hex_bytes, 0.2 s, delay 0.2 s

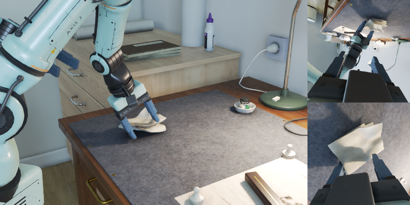R -41 424 897, 36 91 19, 80 -41 44, 70. L -254 270 961, 82 38 -43, 47 0 88, 70. Camera 464, -1 37 93, 100 3 0

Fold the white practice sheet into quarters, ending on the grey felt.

8087BA71E9637FF80B933800800800800800800429
